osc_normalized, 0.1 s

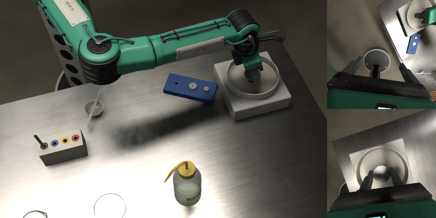R 721 -191 96, 22 14 -96, 55 -83 0, 48. L 501 -10 317, 0 0 -100, 0 -100 0, 110. Camera 863 -990 1097, -28 48 -83, 91 42 -6

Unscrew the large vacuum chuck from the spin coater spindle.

[0.000, 0.000, 0.000, -0.005, 0.009, 0.005, -0.15, 0.000, 0.000, 0.000, 0.000, 0.000, 0.000, -1.00]
